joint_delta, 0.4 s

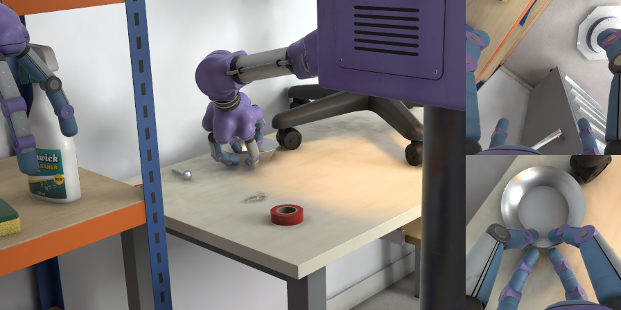R joints 53 -4 24 -16 -73 -133, 823 -329 30, 32 -47 -82, -91 8 -40, 28, tips 0 -24 179, 23 0 179, 0 23 179, -23 0 179. L joints -18 129 122 -83 64 -77, 444 406 293, 0 0 -100, 0 -100 0, 195, tips 0 110 179, 110 0 179, 0 -110 179, -110 0 179. Camera -427 732 528, 74 -61 -29, -65 -76 -6

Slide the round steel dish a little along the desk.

R433478614513442502501t500501500i500500500m500500500r500500500 L500499500500501500500
